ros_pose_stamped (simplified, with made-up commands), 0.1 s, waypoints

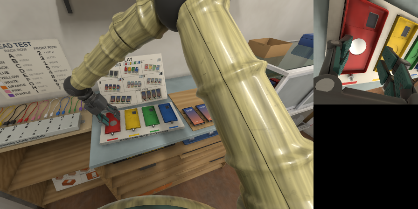R 593 240 907, 10 -39 -92, 23 -89 40, 60. Base. Camera 135 1 1391, 76 0 -65, 1 -100 0
pose: {position: {x: 0.5933, y: 0.2396, z: 0.9069}, orientation: {x: 0.971, y: 0.122, z: 0.025, w: 0.202}}
gripper: {position: 0.0601}
base: {forward: 0.0000, left: 0.0000, turn_left: 0.000}

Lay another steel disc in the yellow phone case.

pose: {position: {x: 0.5990, y: 0.2187, z: 0.9293}, orientation: {x: 0.970, y: 0.121, z: 0.027, w: 0.208}}
gripper: {position: 0.0608}
base: {forward: 0.0003, left: 0.0000, turn_left: 0.000}
